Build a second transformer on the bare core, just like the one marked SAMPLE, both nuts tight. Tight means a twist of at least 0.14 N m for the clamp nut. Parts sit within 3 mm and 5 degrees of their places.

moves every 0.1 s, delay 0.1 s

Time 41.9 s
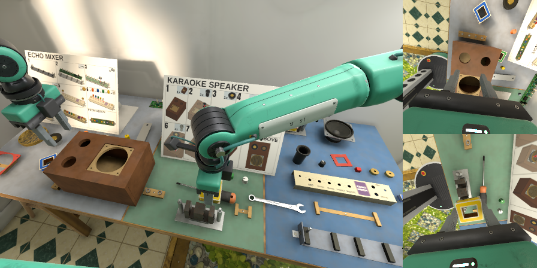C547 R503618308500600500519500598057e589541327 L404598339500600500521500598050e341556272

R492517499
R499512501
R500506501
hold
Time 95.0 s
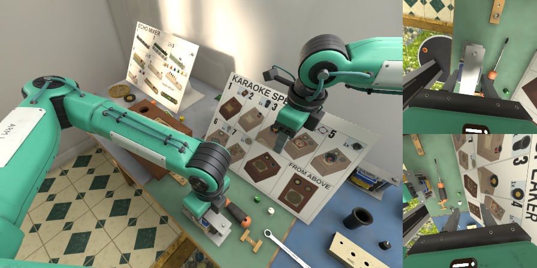C547 R552595328500600500569500573049e636529291 L504633300500600500568500573055e419569336

L497479504500498500497
L491472511500496500500
L483475522500492500500
L476485533500489500493
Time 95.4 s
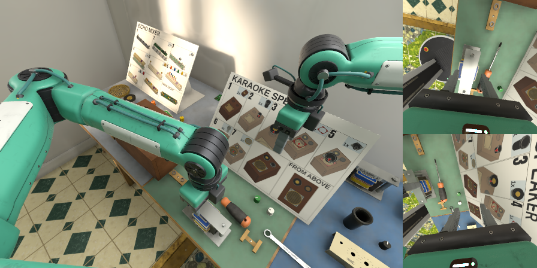C547 R552596328500600500569500573049e636529291 L502624304500600500565500576052e416564335

L472495540500486500486
L471499542500486500500
L472505540500486500494
L475512537500487500500e471502487
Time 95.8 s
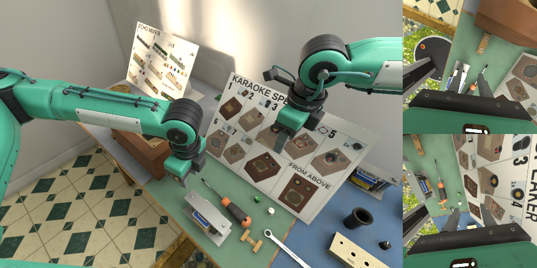C547 R552595328500600500569500573049e637529291 L490622320500600500549500587032e400561330

L480522529500490500500e480507490
L487530518501494500500
L494531508
L498524502
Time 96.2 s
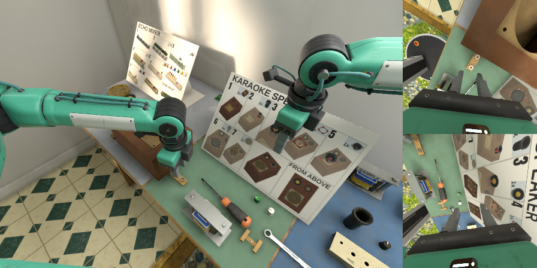C547 R552595328500600500569500573049e637529291 L483632331501600499537500593032e391565326

L500514499
L500507499
hold
hold
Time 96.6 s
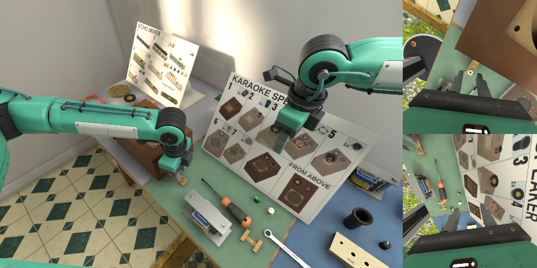C547 R552595328500600500569500573049e637529291 L483638332501600500537500593032e391569325

hold
hold
L503508499500499501500
L505516499500498501500
L504520499
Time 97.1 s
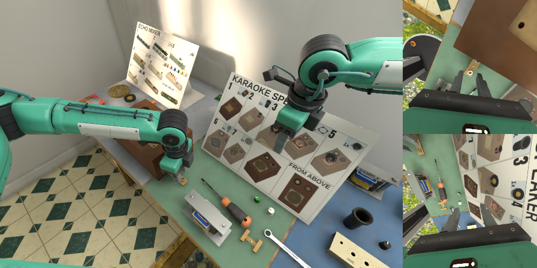C547 R552595328500600500569500573049e637529291 L484641332500600500537500593032e392569326

L502517499
L501511499
L500504499
hold
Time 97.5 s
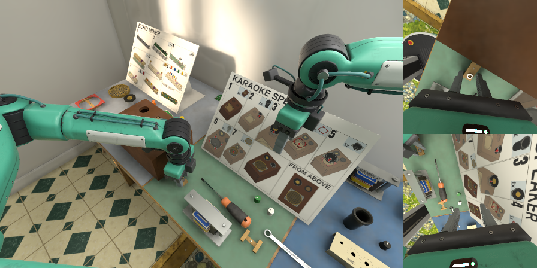C547 R552595328500600500569500573049e637529291 L485647331500600500536500593032e394574326

hold
L500499499500500500476
hold
hold
hold
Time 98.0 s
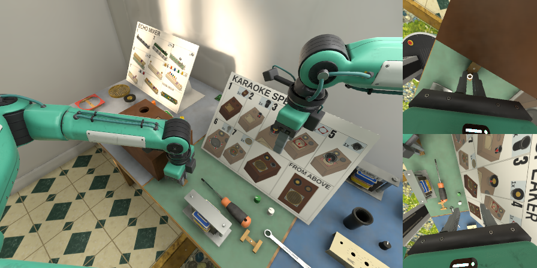C547 R552595328500600500569500573049e637529291 L485647331500600500536501593012e394574326

hold
hold
L499491499500500500504
L499481499
L500467499
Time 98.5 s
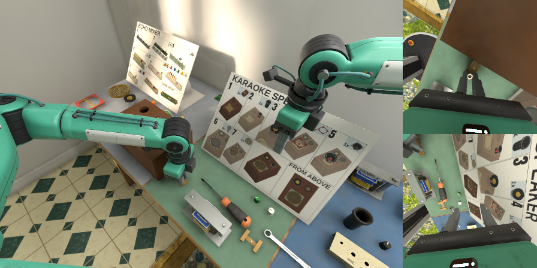C547 R552595328500600500569500573049e637529291 L485645331500600500536501593012e394573326

L500458498e498476502
L502451495500498500500
L506451490500495500500
L514458481500490500500
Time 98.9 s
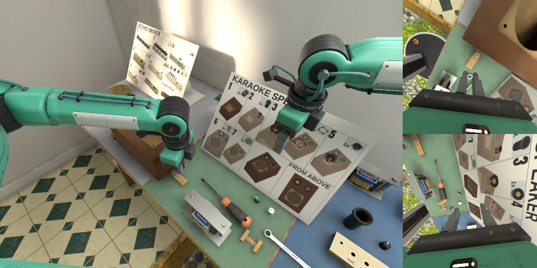C547 R552596328500600500569500573049e637529291 L485627330500600500534500594012e393564327

L519469472500485500500
L522482467500482501500
L523491467500482500500e529495512
Re499499501 L524497466499482500500e531497511
